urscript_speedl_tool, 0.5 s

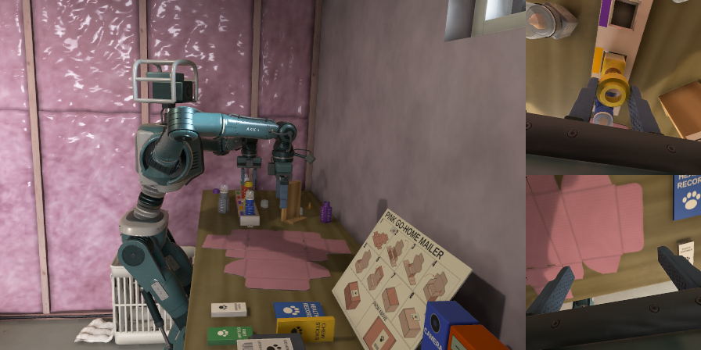R 69 342 1271, 0 100 0, 6 0 -100, 110. L -51 441 1911, 0 100 0, 100 0 9, 39. Base. Camera 1424, 1 21 98, 100 -4 0

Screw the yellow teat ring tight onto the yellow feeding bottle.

speedl(in_tool([0.000, 0.000, 0.000, 0.00, 0.00, 0.00]), a=5) # right
rq_move(0) # right
speedl(in_tool([-0.004, -0.001, 0.022, 0.00, 0.00, -0.14]), a=5) # left
rq_move(187) # left
set_base([0.000, 0.000, 0.000])
